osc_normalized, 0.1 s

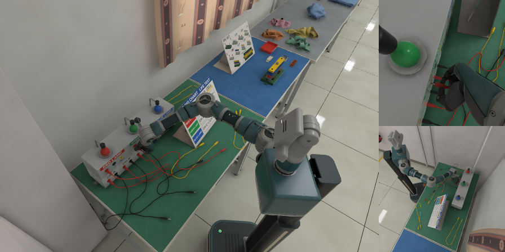R 672 -298 125, 62 16 -77, -55 -61 -57, 1, tips 17 34 106, 19 56 109, 7 45 63, -10 43 56, -22 42 51. Base. Camera 403 467 1249, 0 -65 -76, -100 -5 5

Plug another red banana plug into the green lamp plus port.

[0.000, 0.002, 0.002, 0.000, 0.000, 0.000, 1.00, 0.001, 0.011, -0.007, 0.000, -0.006, -0.006, 0.000, 0.000, 0.000, 0.000, 0.000, 0.000, 0.000, 0.000, 0.000, 0.000, 0.000, 0.000]
